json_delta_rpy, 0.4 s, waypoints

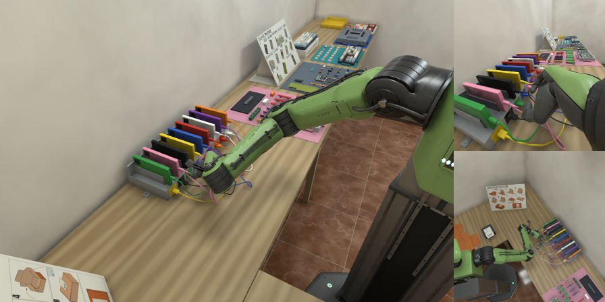R 276 -626 118, 16 -66 -73, -91 -39 14, 12, tips 17 28 107, 17 66 108, 7 44 74, -10 40 66. Base. Camera 692 -6 789, -52 -58 -63, -73 68 -2

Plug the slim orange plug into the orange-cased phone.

{"arm": {"position": {"x": 8.0, "y": -18.2, "z": -55.4}, "rotation": {"roll": 5.1, "pitch": -3.2, "yaw": -6.4}, "grip": 0.13, "thumb": {"thumb_x": 0.1, "thumb_y": 0.2, "thumb_z": 0.5}, "index": {"index_x": -0.4, "index_y": 0.0, "index_z": -0.1}, "middle": {"middle_x": 0.0, "middle_y": 0.2, "middle_z": -0.5}, "ring": {"ring_x": 0.0, "ring_y": 0.1, "ring_z": -0.1}}}
